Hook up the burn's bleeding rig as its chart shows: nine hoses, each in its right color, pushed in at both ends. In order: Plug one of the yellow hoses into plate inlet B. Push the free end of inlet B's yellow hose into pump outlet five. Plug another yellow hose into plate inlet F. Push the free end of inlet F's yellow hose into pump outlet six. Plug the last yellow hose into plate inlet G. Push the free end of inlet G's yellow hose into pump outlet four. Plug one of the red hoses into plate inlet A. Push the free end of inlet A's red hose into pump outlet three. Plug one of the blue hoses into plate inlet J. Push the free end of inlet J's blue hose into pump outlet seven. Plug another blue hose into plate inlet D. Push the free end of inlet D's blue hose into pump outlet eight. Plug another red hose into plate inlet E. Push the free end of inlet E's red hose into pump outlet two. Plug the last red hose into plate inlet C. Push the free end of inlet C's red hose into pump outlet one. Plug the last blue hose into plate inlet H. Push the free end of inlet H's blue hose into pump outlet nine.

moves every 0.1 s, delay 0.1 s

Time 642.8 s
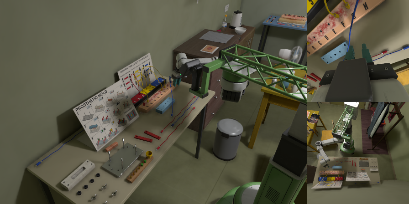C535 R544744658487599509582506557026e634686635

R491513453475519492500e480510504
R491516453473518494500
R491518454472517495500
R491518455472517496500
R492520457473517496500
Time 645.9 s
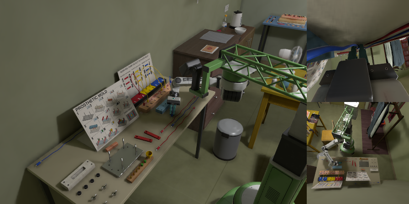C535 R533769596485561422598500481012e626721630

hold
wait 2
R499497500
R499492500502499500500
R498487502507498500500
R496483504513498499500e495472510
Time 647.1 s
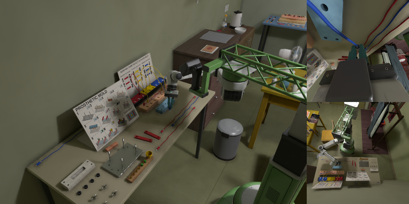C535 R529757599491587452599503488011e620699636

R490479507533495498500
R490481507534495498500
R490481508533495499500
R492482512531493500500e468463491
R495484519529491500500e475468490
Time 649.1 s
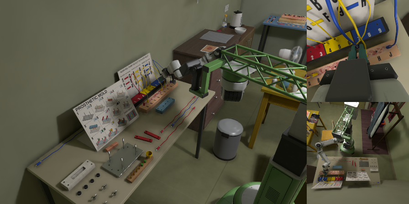C535 R514745682455577546571500570011e619670636

R472516525
R479515519
R484513513499500500500
R489509508
R494505505
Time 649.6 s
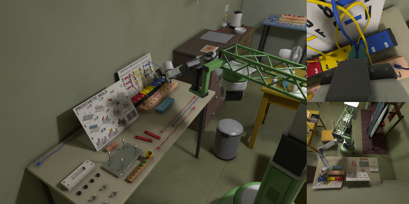C535 R501754695455577546571500570011e602678637

R497503502
hold
hold
hold
hold
R501502500
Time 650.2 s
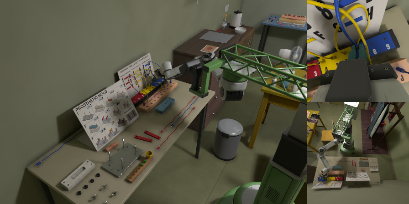C535 R500755696455577546571500570011e600680636

R501505499
R501508500
R500508500
R500507500
R500505499e499503500
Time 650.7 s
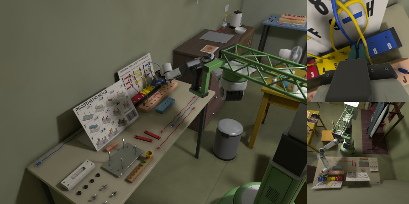C535 R500758696455577546571500570011e600682636

R500503500e500500501
Re499501500
hold
hold
R500504499
R501506499
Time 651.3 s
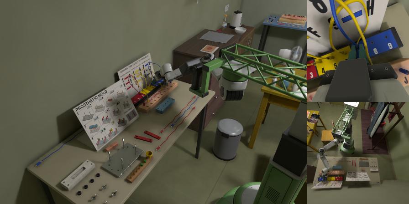C535 R500759696455577546571500570011e600683636

R501509499499500499500
R501508499
R501505499
R500501500499500500510
R500501500500500500508
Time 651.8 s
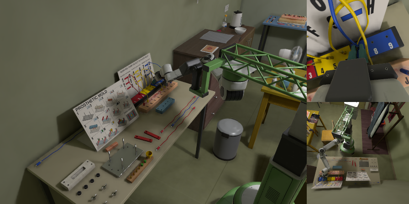C535 R500760696455577546571500570011e600684637

hold
hold
hold
hold
hold
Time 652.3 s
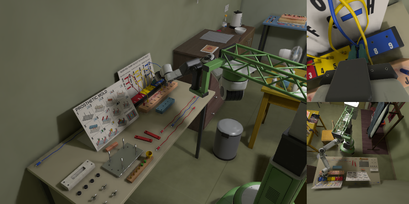C535 R500760696455576546571500570011e600684637

R500500500
R500498500
R498493502e496492499
R495488504
R494484506
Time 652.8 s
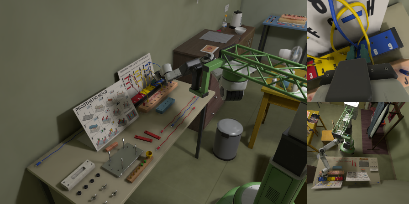C535 R499758697455577546571500570019e599683636

R494485506
R496491504
hold
hold
R501499500500500500481
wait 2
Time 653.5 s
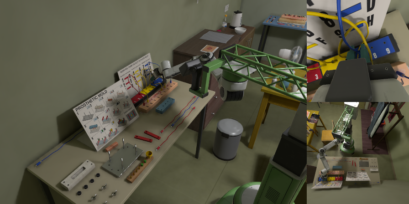C535 R497754699455577546571500570019e596680636

R500500499
hold
hold
hold
R500500500
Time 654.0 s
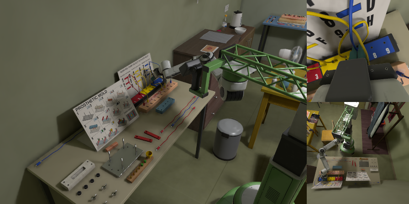C535 R497754699455577546571500570007e596680636

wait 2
R500504500
R500507499499501500500
R501512499498501499500
R502517499498500498500
R503521498498500498500
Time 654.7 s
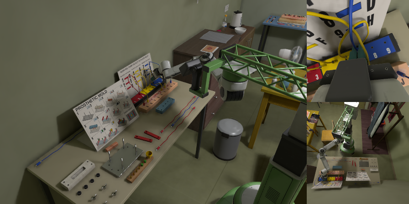C535 R497754699455577546572500570007e596680636

R503524498497501498500
R503526498497501497500e492510499
R503528497497500497500e491509499
R502528497
hold
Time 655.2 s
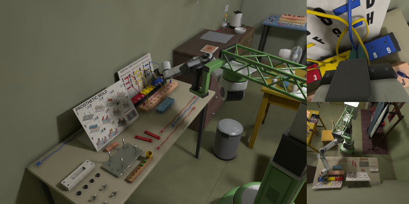C535 R497755699455577546572500570007e596681636

R502527497
hold
R502524497
R502518498498500498500
R501511498
R500504499499500499500
R499498499500500500500
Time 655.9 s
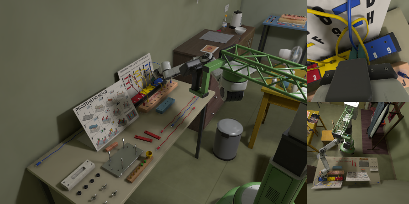C535 R497756699455577546572500570007e596681636

R499496500
hold
hold
hold
hold
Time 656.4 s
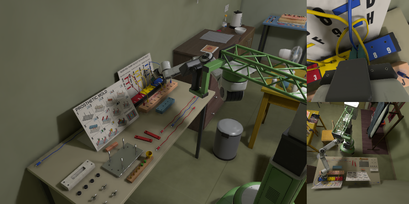C535 R497756699456577545572500570007e596681636

hold
R500499499501500501519
hold
R504500495
R508498491
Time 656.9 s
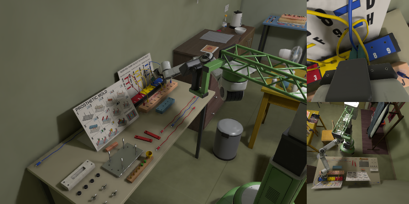C535 R497755699455576546572500570009e596681636

R515494487e519489502
R519489481
R525482475
R529475471e538473498
R531468467
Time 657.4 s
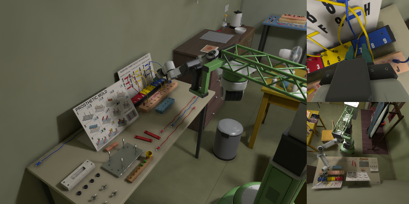C535 R504751692455576546572500570026e608675637

R533466465
R534470464499501499500
R534476462499503499500e539483490
R531485460498507500500e531495493
R526494458497512500500e519496495
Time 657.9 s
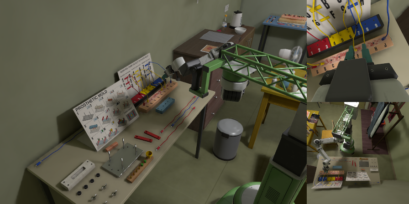C535 R521735673456577547573500569026e629661632

R519502456496517499500e500496499
R514508455494523499500e484498503
R508510455493528499500e468499506
R504511455493531498500e455500506
R501511455492532498500e450502505
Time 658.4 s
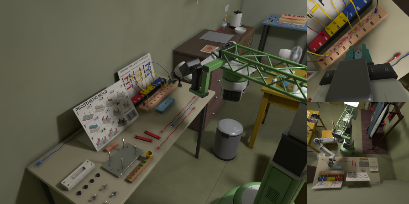C535 R533734650472580552590504543026e628660632

R501511456492533498500e449505503
R501512456490531499500e457508502
R501513457487527500500e469511501
R502513459484522502500e485514502
R502514460480518504500
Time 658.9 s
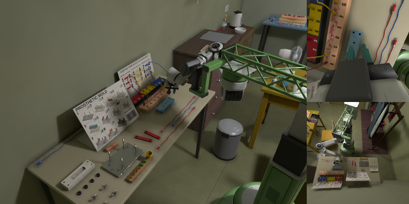C535 R534741624505590543598503482026e606663634

R503514462476513508500
R503515463473508511500
R504516464471505513500
R504517464470504514500e546548502
R504517465470504514500e547552496
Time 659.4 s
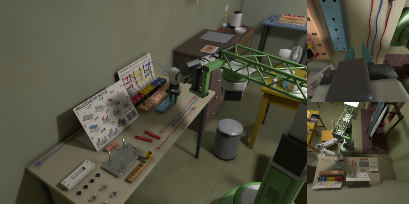C535 R535749603496600499591503459026e617680637

R504516466470504515500e546557489
R504515467471504514500e544558484
R504514470473504513500e539555479
R503512474478503511500
R503510480482502509500
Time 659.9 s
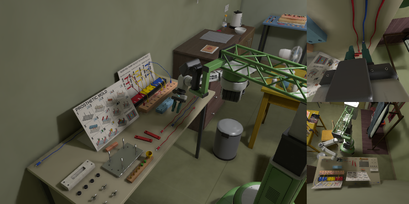C535 R537757585469581449587502450026e640709631

R503508486487501506500
R502505491492501504500
R501502495
R501500499499500500500
R500500500
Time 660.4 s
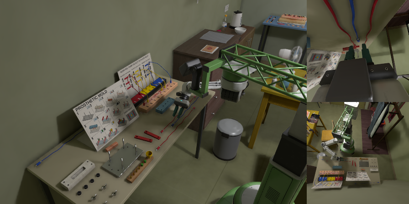C535 R538760578460564435585500448026e648722623

R500500500500500500500
R500500499500500500496
R498502496
R494505491500501500500
R491509484500502500500
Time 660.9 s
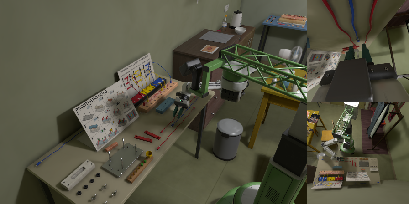C535 R538761577460564435585500448026e648723623

R489513480500502501500
R490515482
R492514487500501500500
R496511494
R498507497
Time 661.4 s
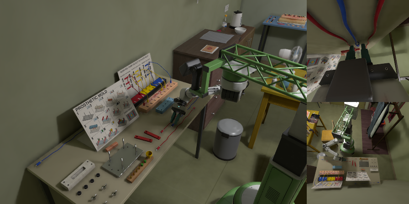C535 R533768569458564436584500445022e643729622

R500503499
R500501500
hold
R500501500500500500478
hold
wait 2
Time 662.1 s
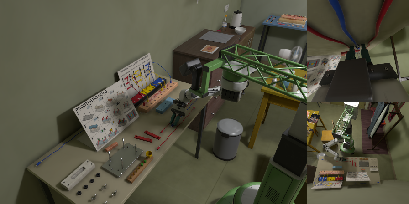C535 R533769568458564435584500445022e642730621

hold
hold
hold
hold
R499497501502500500500
R498493504503498500500
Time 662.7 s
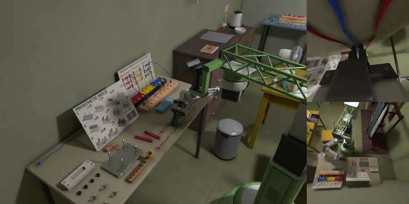C535 R533769568458564435584500445011e642730621

R497488510505495499500
R495484517509492498500
R492480525514487497500
R490478531518483497500e462450527
R487477537522479496500e455446524
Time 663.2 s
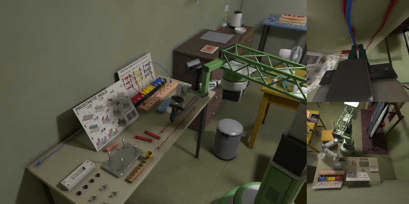C535 R531764574465572440588504454011e634720629

R486478541524477495500e454446518
R485479541525477495500e454448511
R486480541525477496500e459452505
R487483540525477498500
R488487540525478501500
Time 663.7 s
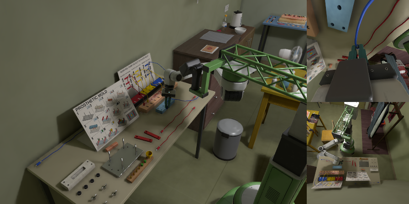C535 R523751597494595471600507500010e610691637

R489491540525478505500
R489495540524477508500e503486500
R490499540523477511500e514494501
R492501540522477514500e524502501
R493503539521477515500e531510501
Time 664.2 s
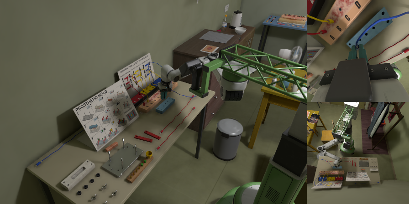C535 R517747617489599509591506541011e607681637

R493504539520477514500e534516501
R491506536519479513500e529519500
R489507533516483511500
R486509529512487509500
R484511525508491507500
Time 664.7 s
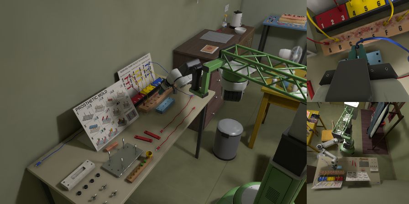C535 R512750639455583534563503578011e621688637

R484510518505495504500
R486509512e491508500
R490506508e492503500
R493504505e495502500
Re498502500
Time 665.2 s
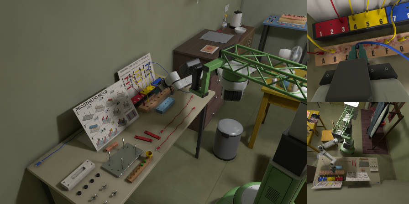C535 R504754649447577536556500583011e619695637

R499501500
hold
R500500500500499500500
hold
hold
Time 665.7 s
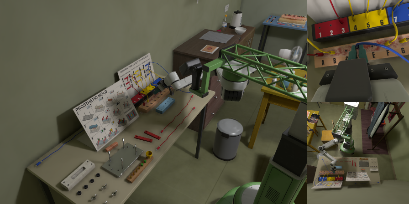C535 R503755649447577536556500583011e619696637

R500502499
R500505499
R500507499
R501507500
R501506500
